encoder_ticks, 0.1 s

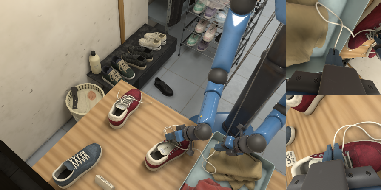R joints -35 31 62 -40 -96 131, 591 -38 899, 31 -57 -76, -91 4 -40, 8. L joints 8 -5 116 32 -101 33, 436 151 910, 20 -49 -85, 48 -70 52, 3. Torso joints 720. Base. Camera 1045 342 2039, -35 -47 -81, -82 57 2
1655,2398,2754,1590,957,3543,8,2142,1989,3372,2409,902,2425,3,720,0,0,2048

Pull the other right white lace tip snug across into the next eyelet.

1655,2398,2752,1591,957,3543,13,2142,1990,3371,2409,902,2425,0,720,0,0,2048
